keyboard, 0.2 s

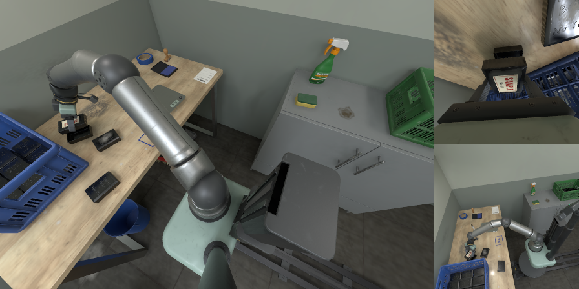R -667 532 435, -45 86 -24, 48 0 -88, 71. Base. Camera 615, 0 86 51, 100 0 0

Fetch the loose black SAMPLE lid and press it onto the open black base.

> a2 f3 s3 k1 l1 x2
